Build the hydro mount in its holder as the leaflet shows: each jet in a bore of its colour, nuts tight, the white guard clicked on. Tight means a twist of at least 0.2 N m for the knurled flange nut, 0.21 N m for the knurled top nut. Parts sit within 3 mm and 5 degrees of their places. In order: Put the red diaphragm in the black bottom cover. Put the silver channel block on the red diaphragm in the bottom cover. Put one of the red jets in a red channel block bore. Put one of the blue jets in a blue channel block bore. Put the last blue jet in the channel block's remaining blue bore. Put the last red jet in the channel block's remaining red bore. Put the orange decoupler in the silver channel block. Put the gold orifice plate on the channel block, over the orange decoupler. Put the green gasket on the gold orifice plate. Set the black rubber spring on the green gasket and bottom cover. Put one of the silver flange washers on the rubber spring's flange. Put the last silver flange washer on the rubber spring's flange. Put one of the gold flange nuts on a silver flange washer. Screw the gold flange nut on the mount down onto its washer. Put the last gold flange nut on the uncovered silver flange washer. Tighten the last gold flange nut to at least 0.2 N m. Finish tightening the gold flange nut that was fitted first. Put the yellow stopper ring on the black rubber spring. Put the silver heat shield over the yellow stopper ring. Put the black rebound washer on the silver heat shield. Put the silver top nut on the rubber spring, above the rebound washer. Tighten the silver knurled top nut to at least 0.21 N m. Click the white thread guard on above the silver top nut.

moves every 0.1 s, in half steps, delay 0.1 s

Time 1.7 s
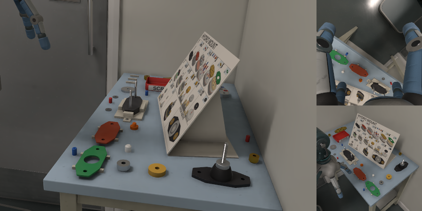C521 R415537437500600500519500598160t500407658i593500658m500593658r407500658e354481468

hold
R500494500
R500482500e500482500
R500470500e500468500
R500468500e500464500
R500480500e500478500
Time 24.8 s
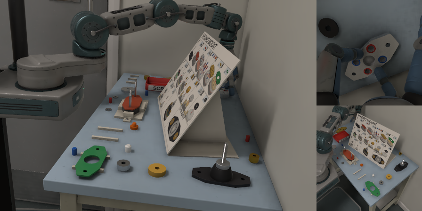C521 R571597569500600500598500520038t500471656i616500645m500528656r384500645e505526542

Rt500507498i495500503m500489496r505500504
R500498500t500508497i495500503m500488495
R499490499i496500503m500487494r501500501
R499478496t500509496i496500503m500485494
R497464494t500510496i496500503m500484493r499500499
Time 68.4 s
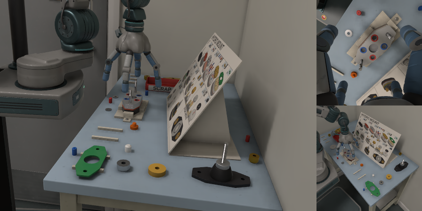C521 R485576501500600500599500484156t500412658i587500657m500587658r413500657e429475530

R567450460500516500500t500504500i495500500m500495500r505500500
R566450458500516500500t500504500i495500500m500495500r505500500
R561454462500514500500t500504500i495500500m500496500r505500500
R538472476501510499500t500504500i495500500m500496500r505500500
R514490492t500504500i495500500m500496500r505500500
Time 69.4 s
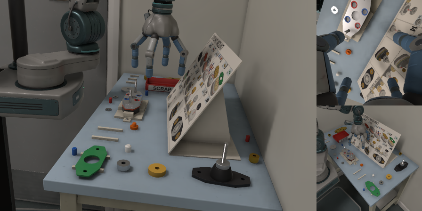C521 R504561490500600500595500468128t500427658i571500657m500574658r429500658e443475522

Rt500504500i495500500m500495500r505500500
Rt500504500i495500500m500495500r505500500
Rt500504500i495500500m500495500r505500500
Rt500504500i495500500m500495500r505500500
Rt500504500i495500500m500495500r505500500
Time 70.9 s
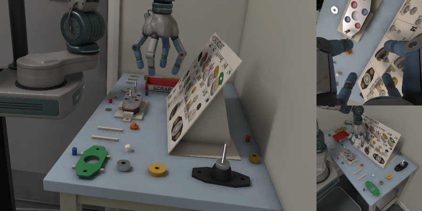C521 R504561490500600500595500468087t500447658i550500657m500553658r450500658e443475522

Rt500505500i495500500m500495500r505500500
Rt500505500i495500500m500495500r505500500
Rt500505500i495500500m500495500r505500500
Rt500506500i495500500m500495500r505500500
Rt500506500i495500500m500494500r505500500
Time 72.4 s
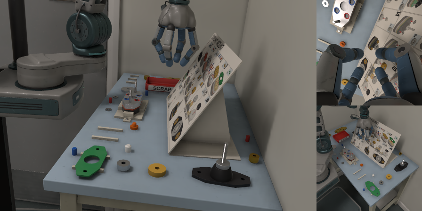C521 R517552486500600499592500461036t500474658i529500657m500529658r471500658e453475512

R543458475501510499500t500506500i495500500m500494500r505500500e526500449
R537458475500510500500t500506500i495500500m500494500r505500500e522500448
R531460475500510500500t500506500i495500500m500494500r505500500e518500446
R523460475501510499500t500506500i495500500m500494500r505500500e513500448
R517462478501510499500t500506500i495500500m500494500r505500500e509500449
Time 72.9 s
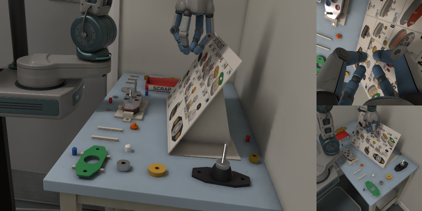C521 R527541479500600499588500452019t500483658i522500657m500520658r478500658e458475498

R512464477501510499500t500506500i495500500m500494500r505500500e506500452
R509470480500508500500t500506500i495500500m500494500r505500500e503500458
R503474483500506500500t500506500i495500500m500494500r505500500e502500465
R500480489500506500500t500505500i495500500m500494500r505500500e499500470
R499484490i495500500m500494500r506500500e497500477
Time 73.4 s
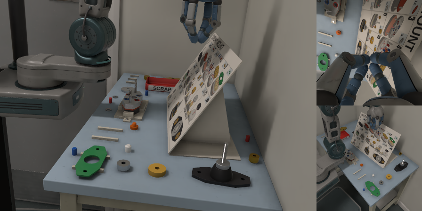C521 R529532474500600500584500445001t500491658i515500658m500512658r485500658e459475488

R499488493500502500500t500503499i494500500m500494500r506500500e500500486
R500494497i493500499m500495499r507500499
Ri492500498r508500498
Rt500506497i492500496m500492496r509500496
Rt500508495i488500493m500488493r512500493
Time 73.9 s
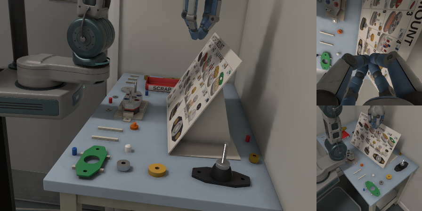C521 R529530473500600500583500444000t500492659i512500659m500509659r488500659e459475486

Rt500511494i484500491m500484491r516500491
Rt500513492i480500488m500480488r520500488
R504500501t500514492i478500487m500478487r522500487
R521498504500504500500
R544498508500508500500t500514492
R572500508500510500500m500479487
R591502501500514500500
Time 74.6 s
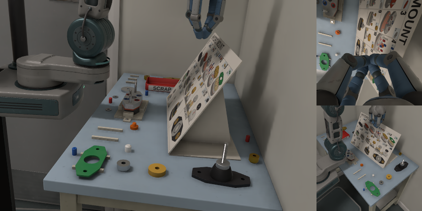C521 R536530474500600500581500441000t500493658i512500659m500508659r488500659e468477486

R599502484500516500500
R599506467499518499500
R588520444500520497500
R573534429500518497500
R555546416500516497500
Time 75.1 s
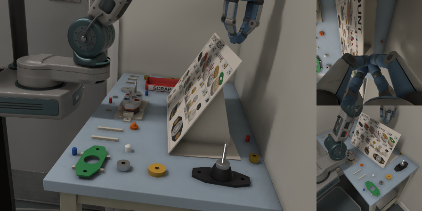C521 R560533467499600500571501429000t500493658i512500659m500508659r488500659e494490479

R540556418499514499500
R525570437499510499500
R513584462499506499500
R504596484
R501606496
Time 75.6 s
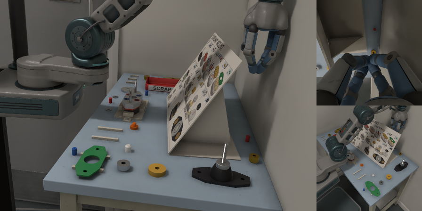C521 R567548452499600500564500423000t500493658i512500659m500508659r488500659e500496471

R501612499500500500500
R500612500
R500606500
R500600500
R500580500
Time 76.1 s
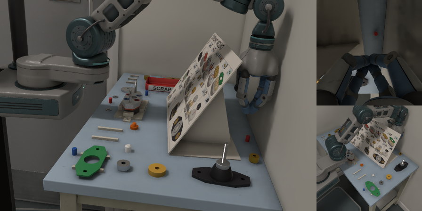C521 R567577451501600500564500423000t500493658i512500659m500508659r488500659e500497472

R500558500
R501530501
hold
hold
R500502500
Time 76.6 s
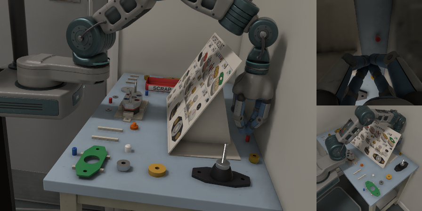C521 R568589451501600500564499423000t500493658i512500659m500508659r488500659e502500472

R500514500500500503500
R499526501500500506500
R500540500
R500544500
R500540500
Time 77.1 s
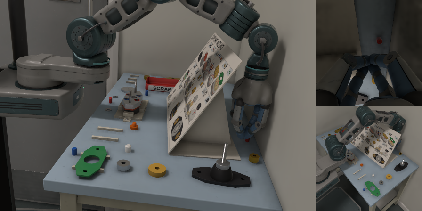C521 R567595451500600500564500423000t500493658i512500659m500508659r488500659e504503471

R500530500
R492516500
R482506501
R476500501
R473500501
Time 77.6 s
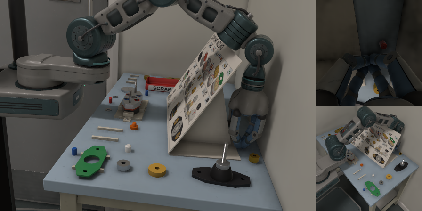C521 R566600451499600500564500423000t500493658i512500659m500508659r488500659e505503471

R473500501
R473500501
R473500501
R476500501
R486498500
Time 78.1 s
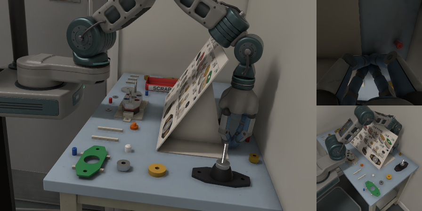C521 R559600452499600500564501423000t500493658i512500659m500508659r488500659e501498472

R499496499
hold
hold
hold
R506496509500500497500i479500488
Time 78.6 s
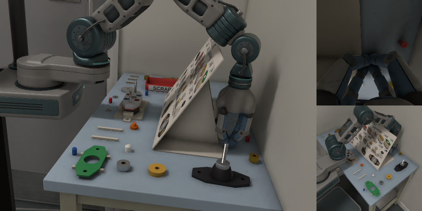C521 R557600451499600500564501423000t500493658i512500659m500508659r488500659e500497472

R511496520499500493500t500506494i487500491m500488491r513500491
R518496530499500490500t500492498i502500496m500505496r498500496
R524498533500500486500t500484499i512500499m500516499r488500499
R527498530499500484500t500484501i513500500m500517500r487500500
R524502524499500484500
